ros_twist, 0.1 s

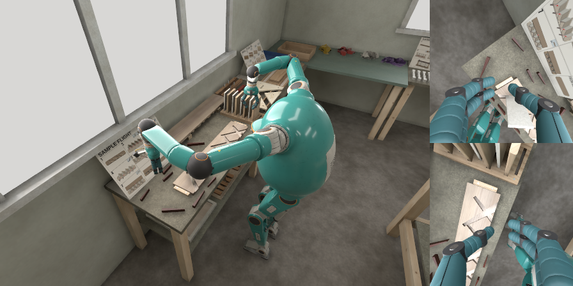R 333 -269 229, -2 -1 -100, -92 -39 2, 24, tips 0 -21 145, 12 20 146, -12 20 147. L 466 474 252, -1 1 -100, 80 -60 -1, 22, tips 0 20 145, 12 -19 146, -12 -19 146. Base. Camera -166 988 1064, 40 -65 -65, -86 -52 -1

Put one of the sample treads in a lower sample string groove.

right_twist: {linear: {x: -0.008, y: -0.146, z: 0.000}, angular: {x: 0.01, y: -0.01, z: -0.14}}
right_gripper: {position: 0.024}
right_thumb: {thumb_x: 0.000, thumb_y: 0.000, thumb_z: 0.000}
right_index: {index_x: 0.000, index_y: 0.000, index_z: 0.000}
right_middle: {middle_x: 0.000, middle_y: 0.000, middle_z: 0.000}
left_twist: {linear: {x: 0.000, y: 0.000, z: 0.000}, angular: {x: 0.00, y: 0.00, z: 0.00}}
left_gripper: {position: 0.022}
left_thumb: {thumb_x: 0.000, thumb_y: 0.000, thumb_z: 0.000}
left_index: {index_x: 0.000, index_y: 0.000, index_z: 0.000}
left_middle: {middle_x: 0.000, middle_y: 0.000, middle_z: 0.000}
cmd_vel: {linear: {x: 0.000, y: 0.000}, angular: {z: 0.00}}
